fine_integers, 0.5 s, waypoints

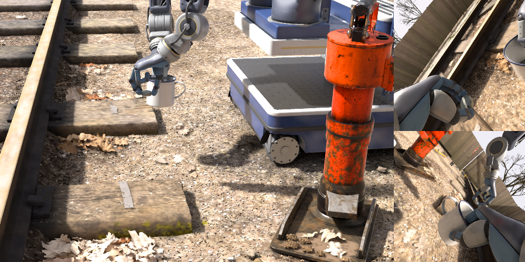R 595 127 213, 4 26 -97, 17 95 26, 0, tips 13 33 104, 17 42 105, 4 42 105, -10 49 101. L 664 309 263, 10 -3 -99, -97 23 -10, 24, tips 12 -16 104, 20 -53 106, 5 -52 105, -8 -36 49. Camera 782 1777 745, -16 -91 -38, -99 17 2
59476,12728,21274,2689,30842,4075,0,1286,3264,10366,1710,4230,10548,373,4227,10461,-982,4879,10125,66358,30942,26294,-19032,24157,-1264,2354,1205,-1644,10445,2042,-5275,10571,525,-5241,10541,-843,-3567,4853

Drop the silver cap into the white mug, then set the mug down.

59447,12691,21280,2669,30821,4109,52,1624,6025,8885,1606,2478,9702,408,3533,10068,-1011,4735,10070,62428,22072,32050,-14473,27169,-1821,791,1337,-2932,10231,1939,-4661,10364,533,-4779,10427,-844,-3567,4767
